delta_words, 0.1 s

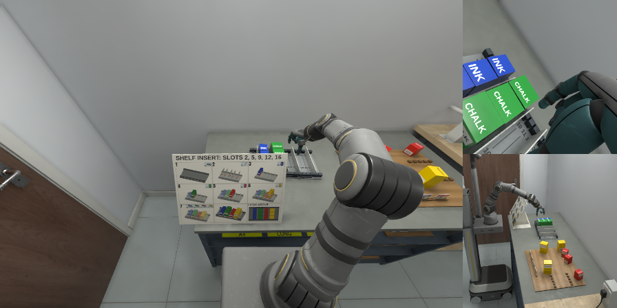R 283 500 530, 1 100 0, -26 0 97, 43, tips 12 1 104, 12 78 105, 5 36 62. Base. Head 0 46. Camera 682, 0 72 70, 100 0 0

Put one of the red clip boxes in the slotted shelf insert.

R right 5 down 5 near 18 ccw 19 open 1t500500500i500500500m500500500 B500500500
